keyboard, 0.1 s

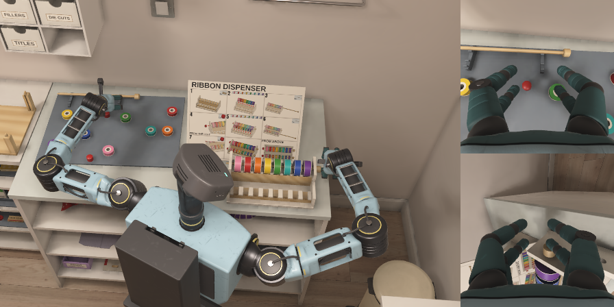R 383 1442 1146, 4 81 59, -6 59 -80, 29, tips 19 -23 131, 19 23 131, -19 23 131, -19 -22 131. L -437 1447 1440, 3 68 74, 100 -4 -1, 60, tips 19 38 131, 19 -38 131, -19 -38 131, -19 38 131. Base. Camera 1544, 2 77 64, 100 -2 0

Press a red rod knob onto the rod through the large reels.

L> a2 f3 w2 e1
